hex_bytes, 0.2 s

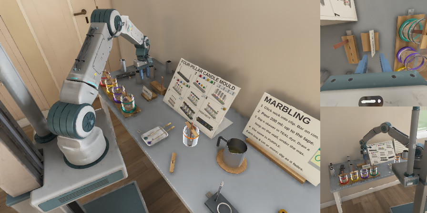R -115 622 1024, 1 100 -1, -81 0 -58, 32. Base. Camera 784, -2 65 76, 100 2 0

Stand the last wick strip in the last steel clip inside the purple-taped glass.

8E46007D67FB7FA801C76800800800
